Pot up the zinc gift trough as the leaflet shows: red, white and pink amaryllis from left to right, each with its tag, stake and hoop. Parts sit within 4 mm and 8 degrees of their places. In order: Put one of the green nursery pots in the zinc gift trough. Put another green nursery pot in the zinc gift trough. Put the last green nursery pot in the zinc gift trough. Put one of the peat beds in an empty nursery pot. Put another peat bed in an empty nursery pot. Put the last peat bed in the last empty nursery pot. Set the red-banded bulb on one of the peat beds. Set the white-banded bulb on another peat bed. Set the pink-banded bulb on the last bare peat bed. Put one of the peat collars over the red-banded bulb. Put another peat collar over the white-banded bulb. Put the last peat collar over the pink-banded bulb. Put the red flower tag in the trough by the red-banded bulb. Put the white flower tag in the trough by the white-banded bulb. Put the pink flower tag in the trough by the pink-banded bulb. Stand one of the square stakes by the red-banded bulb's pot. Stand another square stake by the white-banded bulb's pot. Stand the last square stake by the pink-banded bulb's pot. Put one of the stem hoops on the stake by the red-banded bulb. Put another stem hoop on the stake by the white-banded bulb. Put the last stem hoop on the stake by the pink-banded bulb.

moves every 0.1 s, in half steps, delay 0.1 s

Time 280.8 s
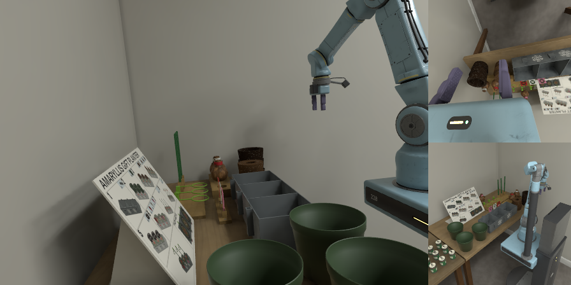C508 R613517543500600500507500400072e639430475

hold
R500494500
R500480500e500482500
R500464500e500464500
R500454500e500456500
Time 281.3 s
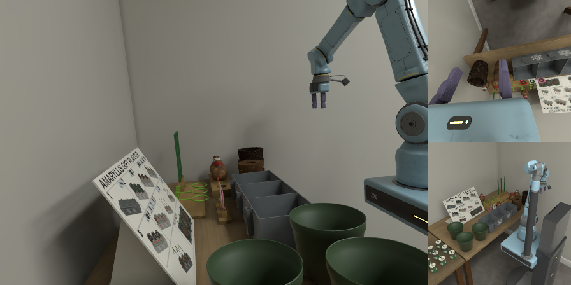C508 R613512543500600500507500400072e639426474

R500454500e501456499
R500456500e500458500
R500470500e499460504
R500486500
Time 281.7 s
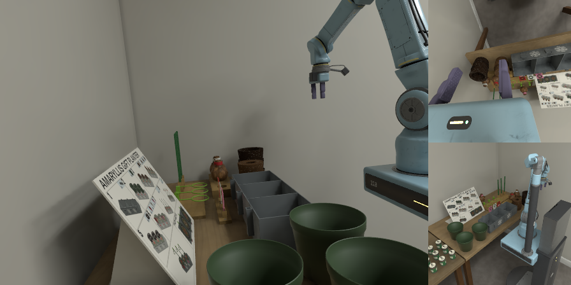C508 R613503543500600500507500400072e639417474

hold
hold
hold
hold
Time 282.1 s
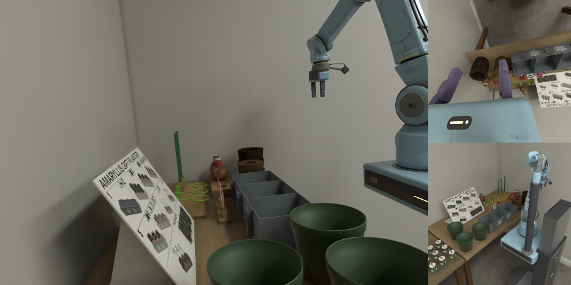C508 R613503543500600500507500400072e639417475

R500500500
hold
R499502499
R494502497
R490502496499502501500
R489504494
R489506494499502501500
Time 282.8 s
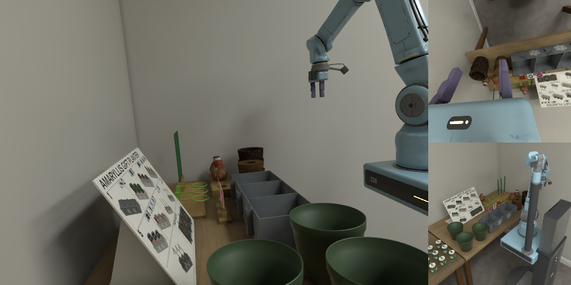C508 R611503543499600500506500400072e638417475

R484506493497504500500
R480508492497504500500
R477508489497504500500
R477510486497506500500e484502499
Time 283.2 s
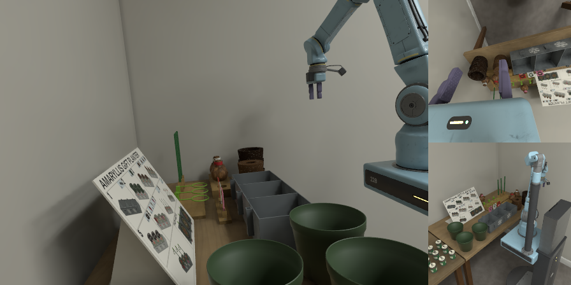C508 R608505541499600498504498400072e637417476

R476510485497506500500e482502499
R473512485496506501500e484502499
R472512483496506501500e486502500
R469512481497506500500e484502499
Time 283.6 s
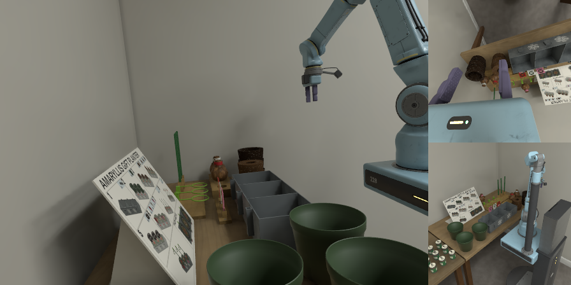C508 R603507538499600496500496400072e634417476

R466514478497508500500e483502500
R466516475496508501500e482502499
R464516474496508501500e480504497
R463516472494510500500e477504497
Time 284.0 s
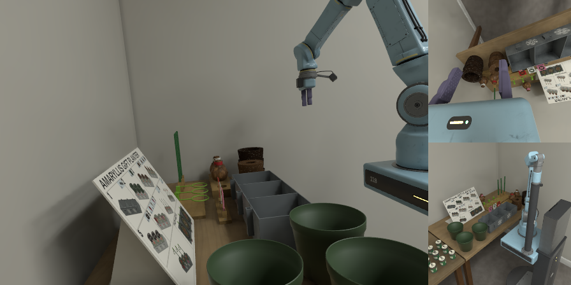C508 R595511533497600493494493400072e629418475

R463516469496510499500e477504497
R461516468496510499500e477504495
R461518465496510499500e474506495
R461518462494510497500e473506493
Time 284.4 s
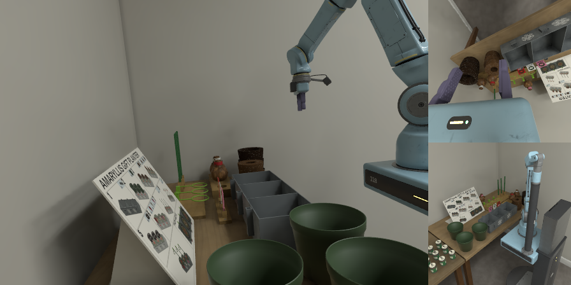C508 R586514526498599489486489402072e624419474

R463518461494512497500e473504490
R461518457494512497500e473504488
R463518455494512497500e473506485
R463520452496514496500e472506483
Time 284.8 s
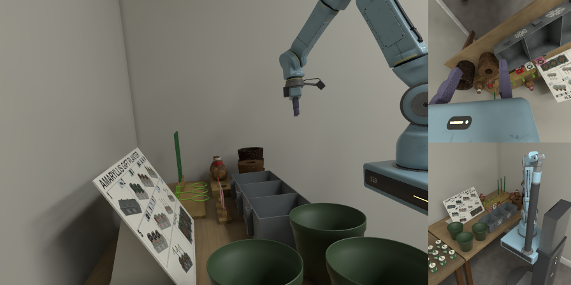C508 R578518517499599485477486404072e618420472

R463520450496514496500e471506481
R465520450497514494500e470506479
R467520448497514494500e470506476
R467518445499514496500e470506473
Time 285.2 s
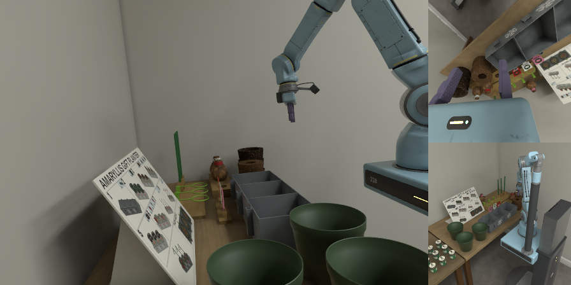C508 R570523506501599483466484407072e611422467

R470518445499514496500e473506471
R472518442497514494500e474508469
R474520441498514493500e474508466
R475520439500516494500e474508464
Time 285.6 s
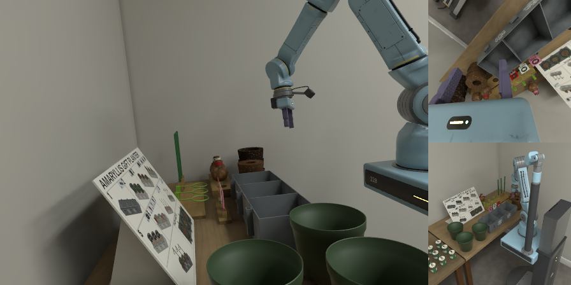C508 R563527494503598481456484412072e605423460

R477518438500516494500e477506461
R479516438501516493500e480508461
R482516438501516493500e481508456
R485516438503516494500e482508455
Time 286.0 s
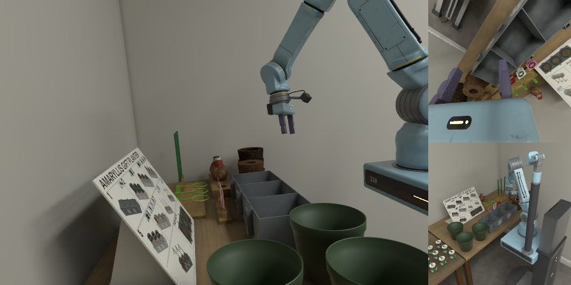C508 R559531482505598481446487417072e602424454

R488516438503516494500e487508453
R489516436503516494500e488508452
R491516438503516494500e491508449
R494514438504516496500e495508448
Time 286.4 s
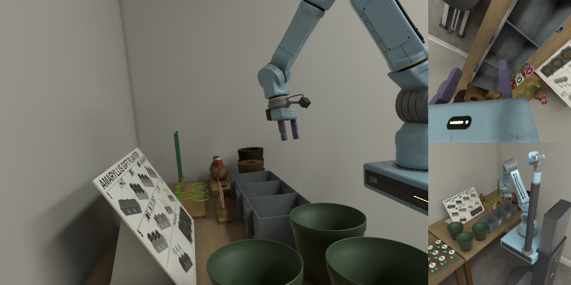C508 R556535466508598482434492425072e598426441

R496514438504516496500e498508448
R498512439504516496500e501508448
R501512442506516497500e504508448
R502512443506516497500e508508446
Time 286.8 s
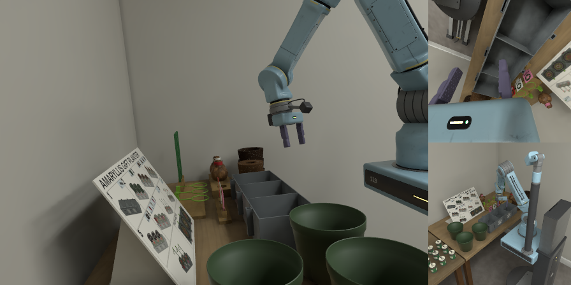C508 R555537453509598485425496434072e598428429

R502510443507516498500e509508448
R505510443506516500500e515508447
R508508446506514500500e516508449
R508508449506514500500e519508452
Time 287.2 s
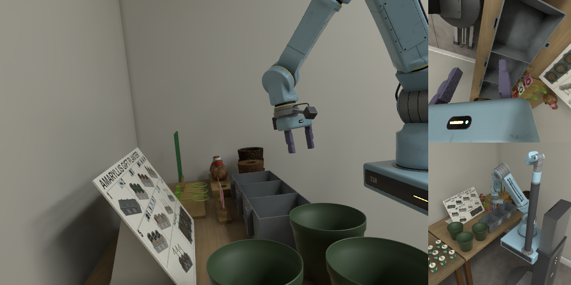C508 R556540440508599489417500444072e601430417

R508506449506514500500e521508453
R511506449504516501500e523508453
R511506452506514503500e526508456
R512506453506514503500e528508457
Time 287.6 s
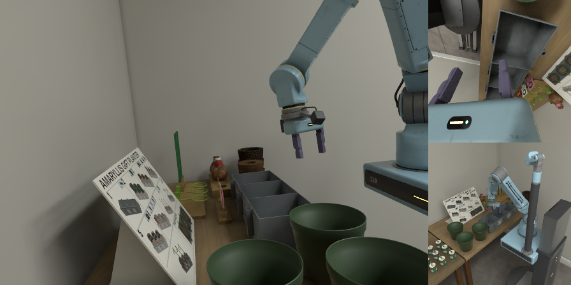C508 R558541429506599492411502454072e606432407

R514504455504514504500e529508459
R514502457504514504500e531508460
R514502460503512503500e532508464
R515502462503512503500e532508467
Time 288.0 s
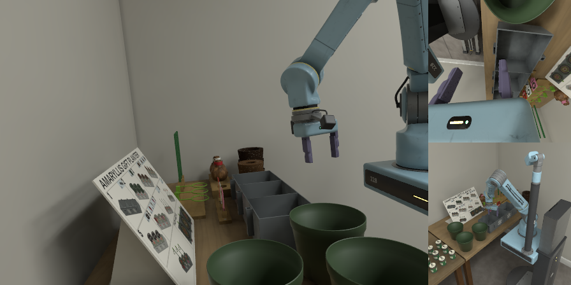C508 R561542419503600495407501463072e613434398

R515502462503512506500e535506467
R514500463503512506500e535506470
R514500466501510504500e534506474
R515500467501510504500
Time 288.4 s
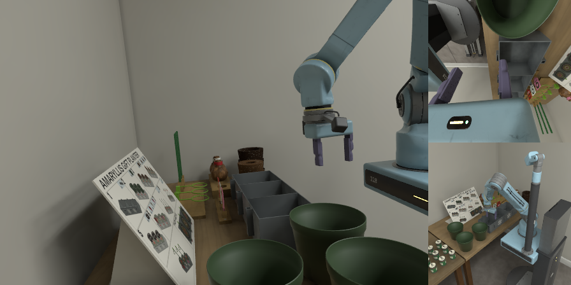C508 R564542411499600497404499472072e620435391

R515500470503510506500
R514500472501510504500
R514498474500508506500
R512498476500508506500e532506481
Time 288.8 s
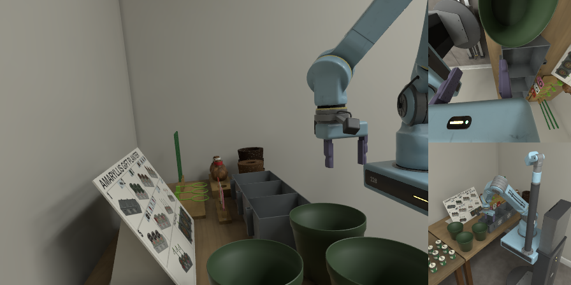C508 R567542404496600499402495479072e627436387

R514498477500508506500
R512500479500508503500
R511498480500506503500
R510498481499506504500
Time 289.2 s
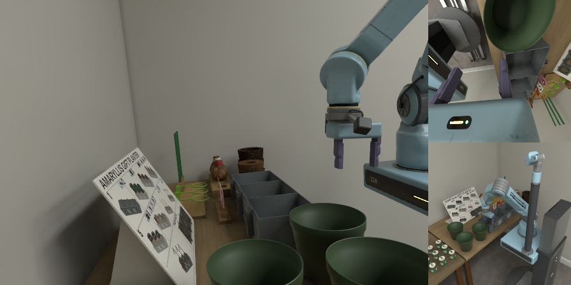C508 R570542400492600499401492485072e633437384

R510498484499506504500
R510498487500504503500
R508498489500504503500
R507500490
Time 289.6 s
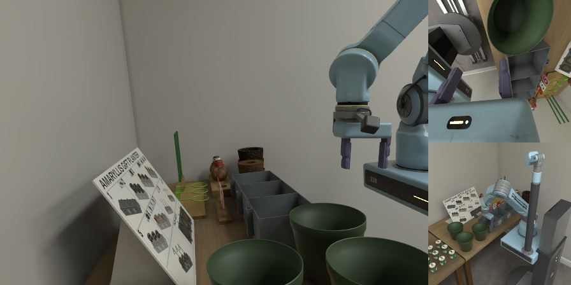C508 R572541396489599499401489488072e638437382

R506500491499502501500
R504498493500502503500
R503498494
R501500496500502500500
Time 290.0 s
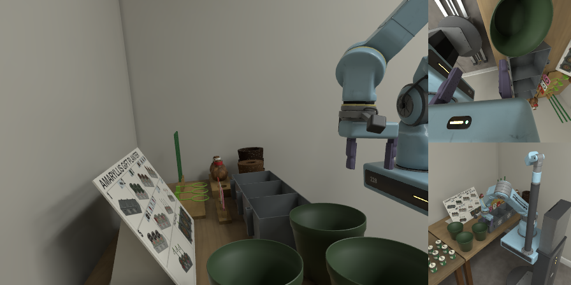C508 R573541395488599499401487490072e640438382

hold
hold
R500510500500500500460
R500524500500500500460e489514486
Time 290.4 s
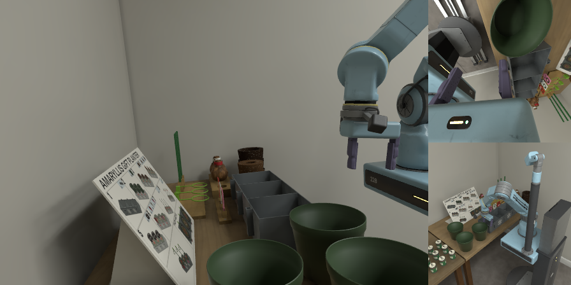C508 R573541394488599499401488491072e640438381

R500546497500498500460e476526476
R499566496500498500465e460534469
R497580497e450544465
R497582500e449552464
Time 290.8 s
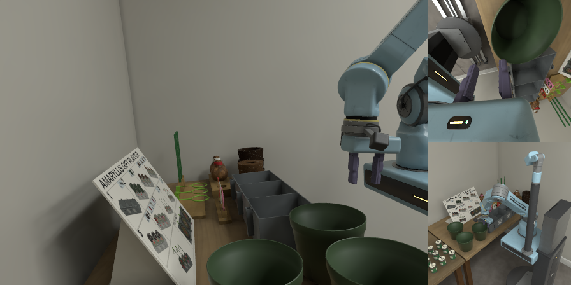C508 R573553393488599499401488490032e632446375

R497574500e456550468
R500560500e466544475
R503542500e480532480
R506526500e490522487
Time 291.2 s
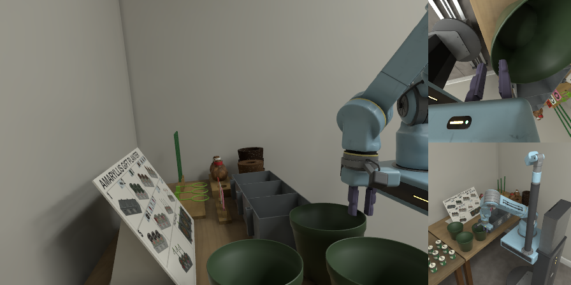C508 R573568393488599499401488490024e624455369

R503512500e496510493
Re499504499
hold
R500500500499500501476
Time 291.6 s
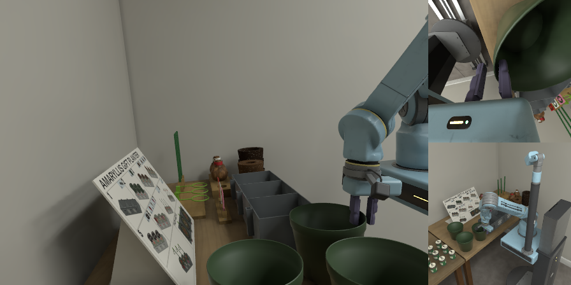C508 R573571393488599499401488490024e624457368

hold
hold
hold
R500498500
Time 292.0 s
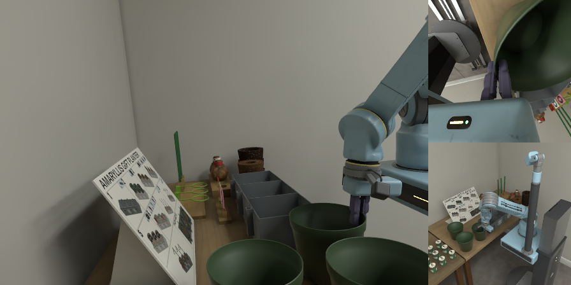C508 R573571393487599498401487491002e624457368

R500488500
R500476500
R500458500
R500446500
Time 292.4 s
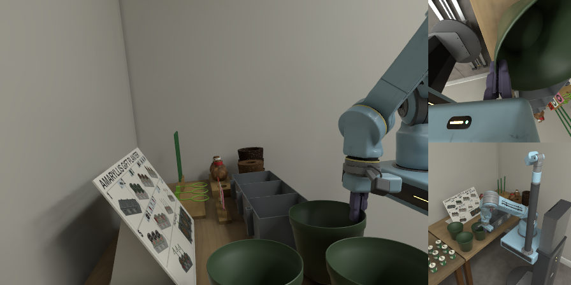C508 R573567393487599498401487490002e626452371

R500452500
R500470500
R500486500
hold
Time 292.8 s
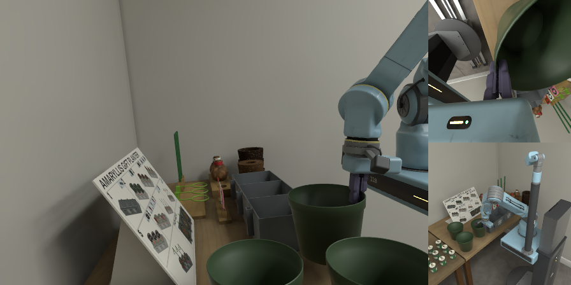C508 R573558393487599499401487490002e630446375

hold
hold
R499490501
R497476503
